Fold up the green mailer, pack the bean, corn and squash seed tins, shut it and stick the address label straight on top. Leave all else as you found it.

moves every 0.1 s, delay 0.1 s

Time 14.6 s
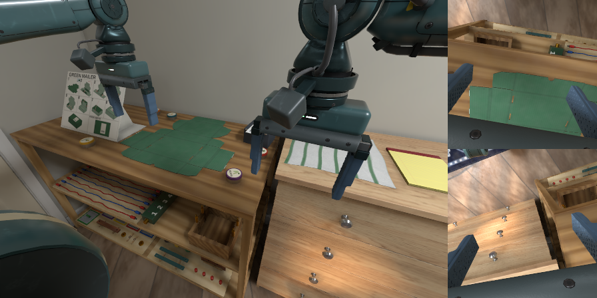C533 R530552306501600500411501546110e590502261 L448548358500600500411500546110e401506301 E527532

hold
B501501501
B502504503
B505508505
B507512508
B509516511
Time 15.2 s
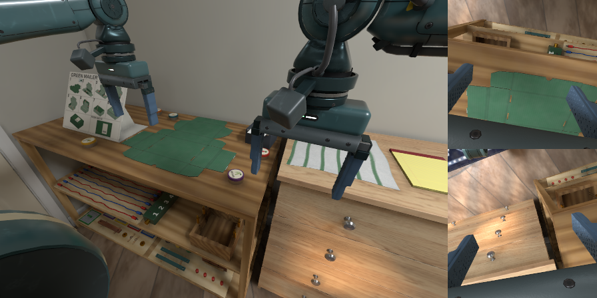C532 R530552306501600500411501546110e590502261 L448548358500600500411500546110e400506301 E527532

B511520513
B514523515
B516526518
B517529520
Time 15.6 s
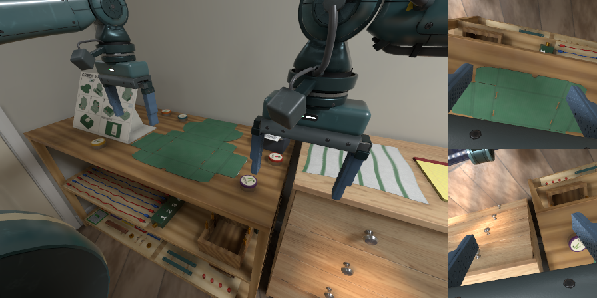C532 R530552306501600500411501546110e590502261 L448548358500600500411500546110e401506301 E527532

B518532521
B519533522
B520535524
B520536525
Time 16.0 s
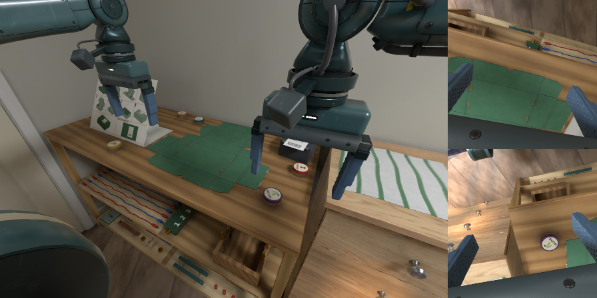C532 R530552306501600500411501546110e590502261 L448548358500600500411500546110e400506301 E527532

B522538526
B522538525
B521538525
B521537525
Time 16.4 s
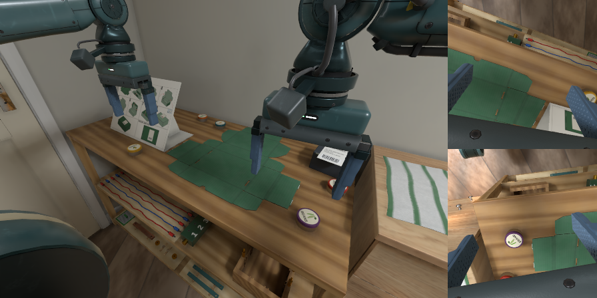C533 R530552306501600500411501546110e590502261 L448548358500600500411500546110e401506301 E527532

B521537525
B520535524
B519533522
B518531521
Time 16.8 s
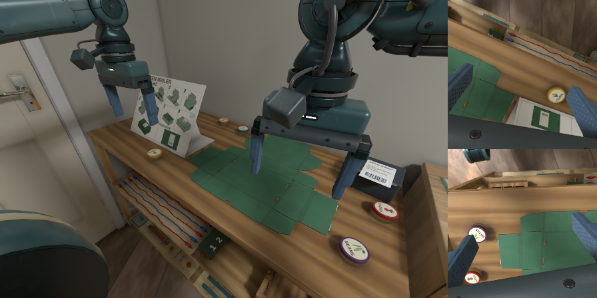C533 R530552306501600500411501546110e590502261 L448548358500600500411500546110e400506301 E527532

B517529520
B516527518
B514523516
B511520513
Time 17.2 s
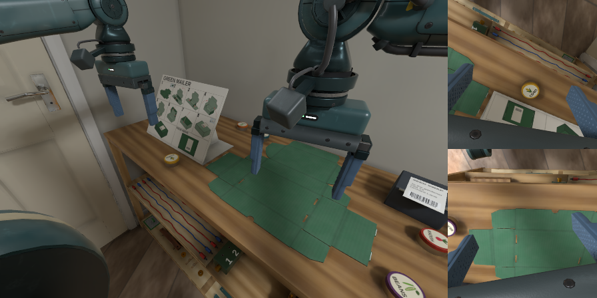C533 R530552306501600500411501546110e590502261 L448548358500600500411500546110e401506301 E527532

B509516511
B507512508
B505508506
B503505503
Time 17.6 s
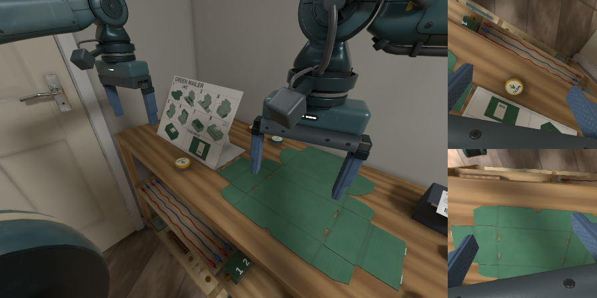C533 R530552306501600500411501546110e590502261 L448548358500600500411500546110e401506301 E527532

hold
hold
hold
hold
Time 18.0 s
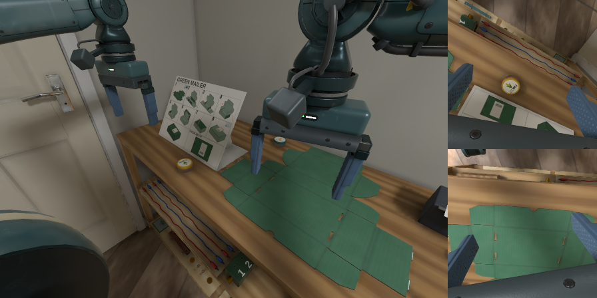C533 R530552306501600500411501546110e590502261 L448548358500600500411500546110e401506301 E527532

hold
E498500
E481504
E453510
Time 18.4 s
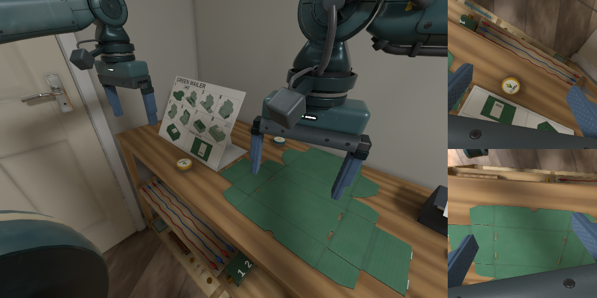C533 R529552306501600500411501546110e590502262 L447548357500600500411500545110e400506301 E527532

E425517
E413519
E423517
E451511
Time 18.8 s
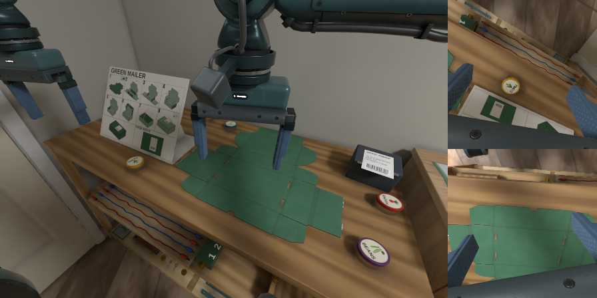C536 R505551311501600500401501517110e576500287 L412547335500600500401500516110e383504267 E509536

hold
hold
hold
hold
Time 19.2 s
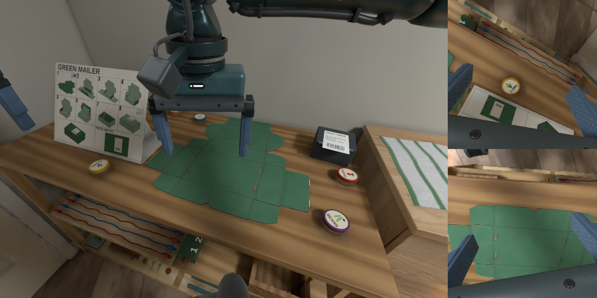C538 R495550311501600500400501505110e568500296 L399546324500600500400500504110e380504253 E502538

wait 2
R512515503500503501460 L500500500500500500460
R524531506500506501460 L500500500500500500460
R529537508500507502460 L501500500500500500460
R528535508500507502465 L500500500
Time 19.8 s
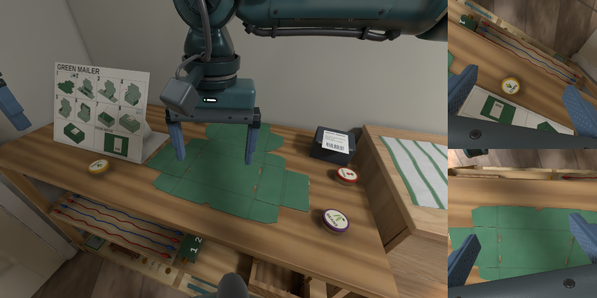C538 R500557312500600500400500509099e574503297 L399546324500600500400500504095e380504253 E502538

R529535507501507501500e529515499
R529536507501507501500e528514497
R528536507500506502500e527515496
R528535508500506502500e526518496
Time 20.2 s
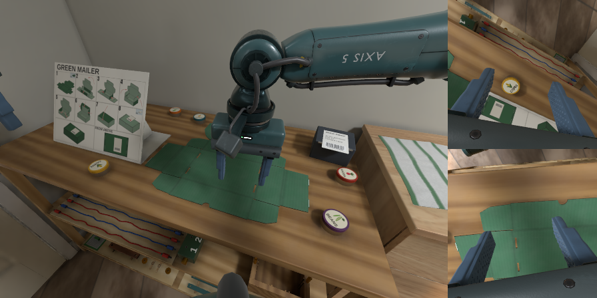C538 R513573315497600501402497520064e587510297 L399546324500600500400500504064e380504252 E502538

R528535508500507501500
R528535507500507501500
R528536507501507502500
R527533507501506502500
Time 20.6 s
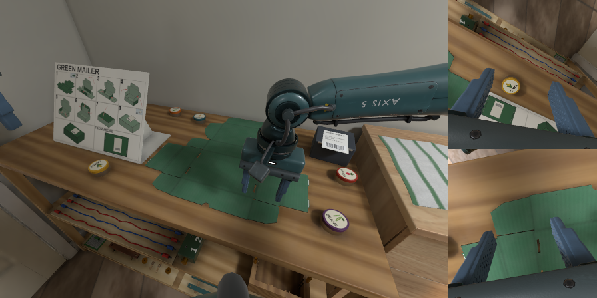C538 R525589318495600502405495529064e598519294 L399546324500600500400500504064e380504252 E502538

R517520504500504500500
R505506501
hold
hold
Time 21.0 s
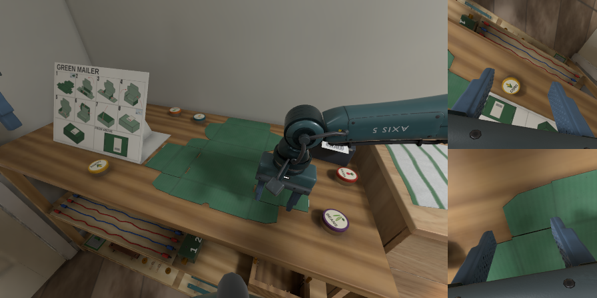C538 R533598320494600502407493535064e604524292 L399546324500600500400500504064e380504252 E502538

hold
hold
L498502500501499499500
L496504500502498497500
L494506499503497496500e495506492
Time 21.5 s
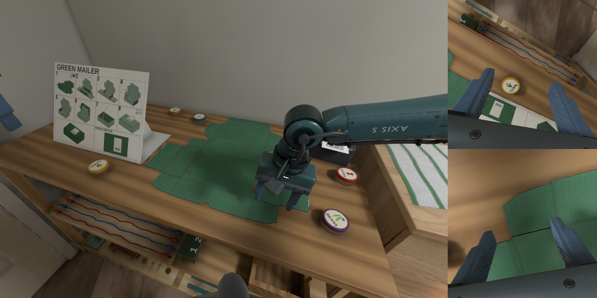C538 R533598320494600502407494535064e604524292 L399547324501600501400501503064e379505252 E502538

L493508500504496494500e494507489
L493510501505496493500e492512489
L492513501505495491500e490517488
L494515502506495490500e489521487
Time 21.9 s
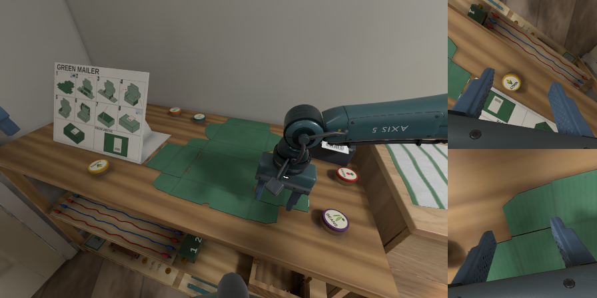C538 R533598320494600502407494535064e604524292 L396551324511599507401511498064e376509248 E502538

L497518504507495489500e489524488
L501520507507495487500e489527490
L506522509508496486500e490529492
L512523512508497485500e491533495
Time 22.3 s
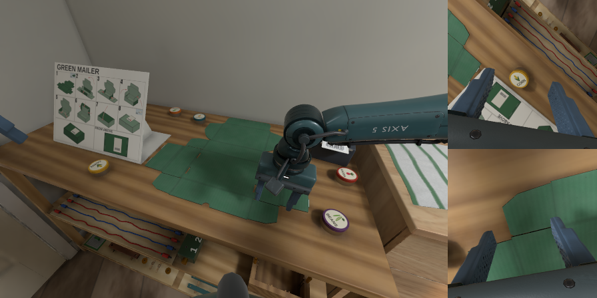C538 R533598320494600502407493535064e604524292 L395559326528594519405530492064e371520243 E502538

L519522516508498484500e492537499
L525522518507499484500e494537505
L530521518505500485500e496535511
L532522517502502488500e499536516
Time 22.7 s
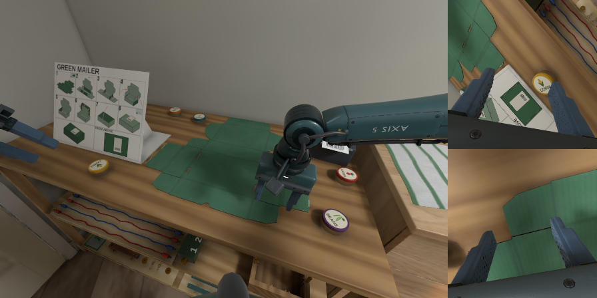C538 R533598320494600502407494535064e604524292 L405569333549582530415553494064e368535243 E502538

Re500500500 L532525514499505492500e502534523
L532528510495507495500e506531530
L534526509493509499500e509525535
L537524508493511503500e512520538
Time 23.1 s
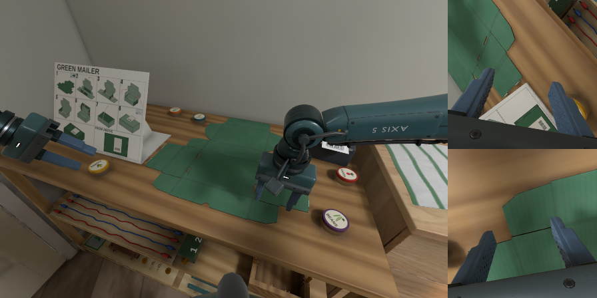C538 R533598320494600502407494535064e604524292 L419580339560577522421562499064e369550253 E502538

L538519509494512506500e515514540
L538515508495512508500e517508540
L536511508496512510500e519501540
L534507507497512512500e520496538
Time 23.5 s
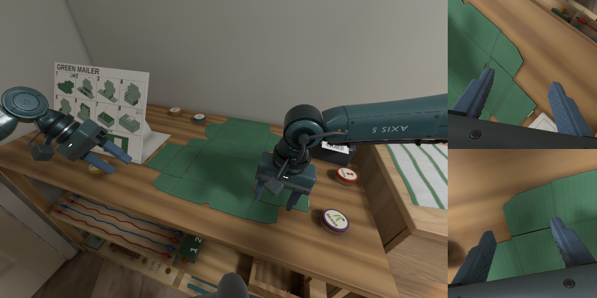C538 R533598320494600502407494535064e604524292 L436588342554584504416554509064e375557270 E502538

L530503507499511513500e521490536
L525501507500510514500e521488532
L521499506500508514500e521485529
L517497506501507514500e520484525
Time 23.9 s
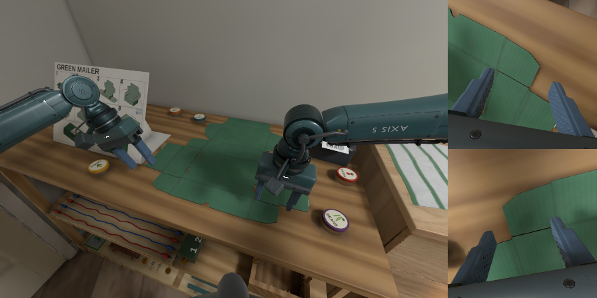C538 R533598320494600502407494535064e604524292 L449589345536593495409536522064e385553286 E502538

L513495506502507514500e518485520
L510495505503505512500e516484517
Re499498500 L507495505503504510500e513485512
L505495504502503509500e511489510
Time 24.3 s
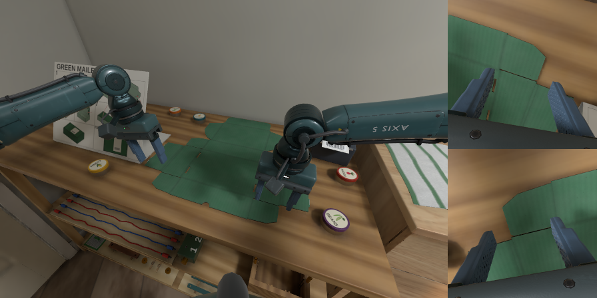C538 R533598320494600502407494535064e604524292 L454587348516599496407516532064e393545296 E502538

L503496503502502507500e509490507
L502498502501501504500
L501498501500501502500
hold
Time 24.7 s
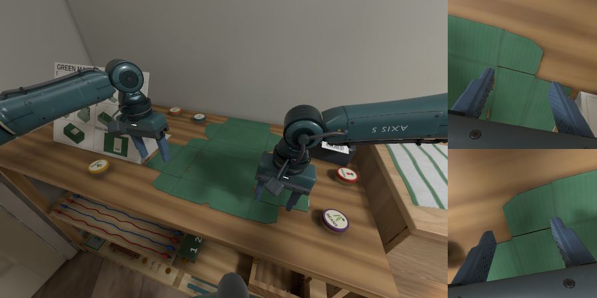C538 R533598320494600502407494535064e604524292 L455586349507600497406507535064e397542299 E502538

hold
R500511504500500501500 L500519502
R500521506 L500538504
R500523505 L501544505
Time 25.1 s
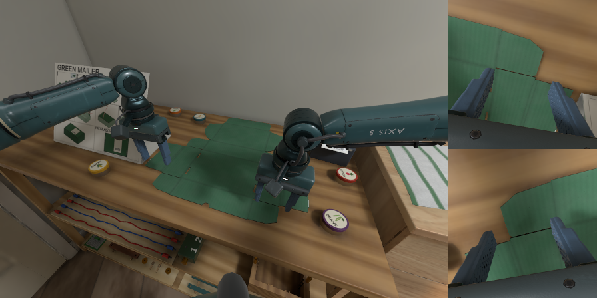C538 R533602321493600502407493535064e604525293 L455592349506600497407507535064e398543300 E502538

R500520503 L501541504501500500500
R500516501 L501534502e500511499
R500512500 L500527501
R500506500 L500514500
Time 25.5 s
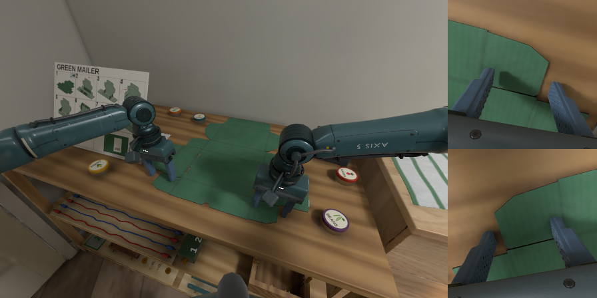C538 R533609322493600502407493535064e603529295 L456608351506600498407507535064e398550300 E502538

L500505500
R500506500500499501500
hold
hold
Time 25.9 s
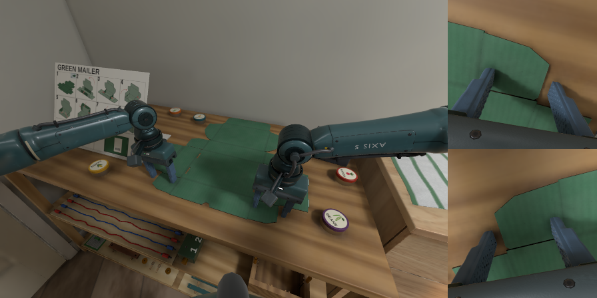C538 R533609322494600503406494535064e602530296 L456609351506600499407506535064e398551300 E502538

R497504501 L504504499
R494503502 L507503498
R491502503500500502500 L509502497
R490502504 L510502496
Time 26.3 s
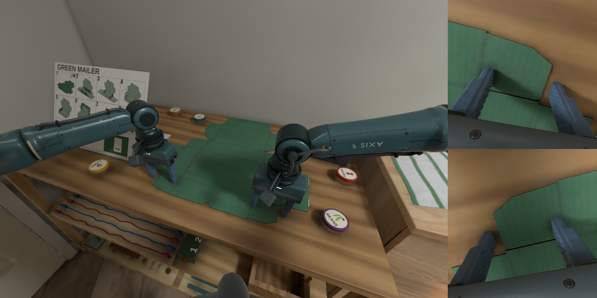C538 R532609322495600502406495535066e602529296 L457609351505600499406505535065e399551300 E502538

R496502502501499502500 L509502493499498498500
R502502501501497502500 L508502489499497498500
R508502500501494502500e509499494 L510502483499495498500
R513502499501493502500 L514502478499494498500
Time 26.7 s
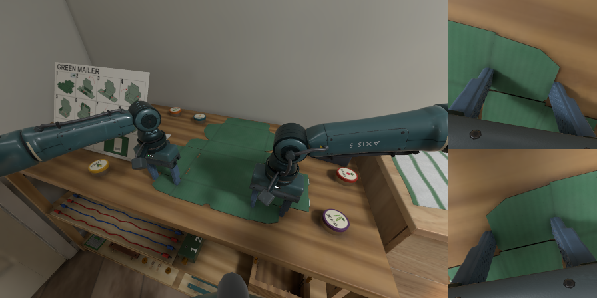C538 R532609323495600502405494532065e601530296 L459609348505600499405505532067e399551300 E502538

R516502499500492502500 L516502475499493498500
R516502499500491502500 L517502474498492497500
R515502500501491501500 L517502474498491497500
R515503500501492501500 L517502474498491497500
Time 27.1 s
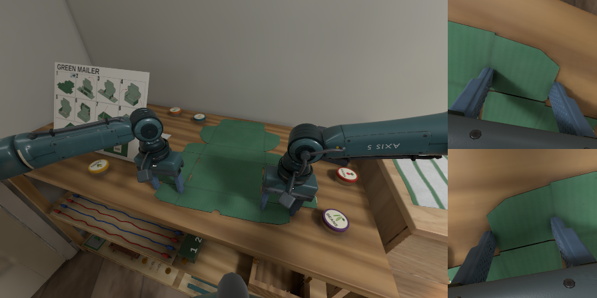C538 R539609322494600501402493520065e606530292 L463609339505600501402505521067e397552299 E502538

R513502500500493502500 L516502477498493498500
R510502500500494501500 L515502481498494498500
R507503500500495501500 L512502485499495497500
R504503501 L510502489499497497500
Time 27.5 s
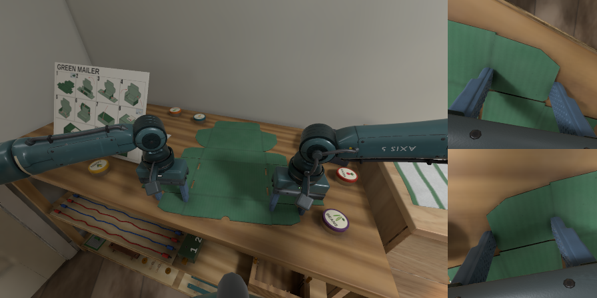C538 R544609322494600500401494511065e611530289 L467609331505600501401504511067e397552298 E502538

R502502501500498501500 L508502493
L507502495
hold
R499502500
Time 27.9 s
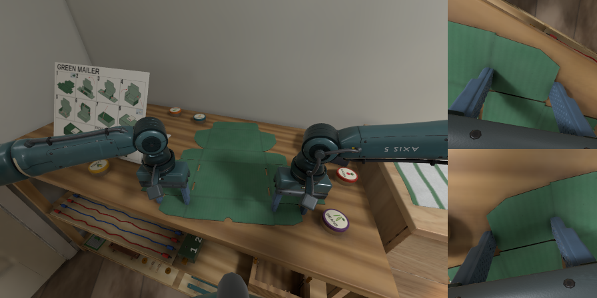C538 R545609322494600500401494509065e612530288 L468609329505600501401505509067e397553298 E502538

R498502500
R495502500500501502500 L507502499
R492502500 L508502500499501497500
R491501499 L508501500499501497507
R492499499500500503495 L508498500500501497505
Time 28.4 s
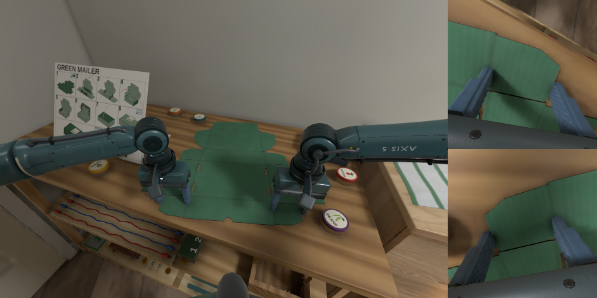C538 R545609322495600500401495510068e611530289 L468609329504600500400504509068e397553299 E502538

R492493500 L508492500500501496500e501496501
R490486500501500504493 L509486499500501495490e501493501
R489482500 L511483498e500493501
R485481501501499506484 L516482497500500494485
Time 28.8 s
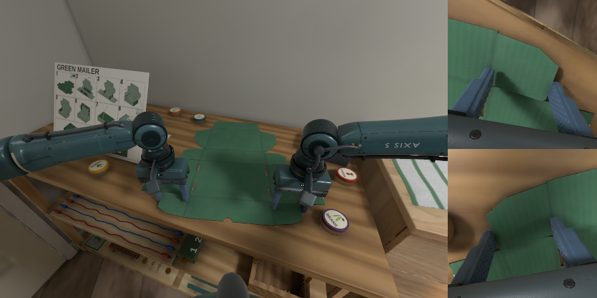C538 R544606322495600501401495510065e611529288 L468606330504600500401504509063e397551299 E502538

R477479501501499509500 L524479496499500491500
R465478502501499513478e496495502 L536479495498501486479
R456491503501499517500e494502506 L544493495498501483500
R452510503501499519482 L547512495497501481482
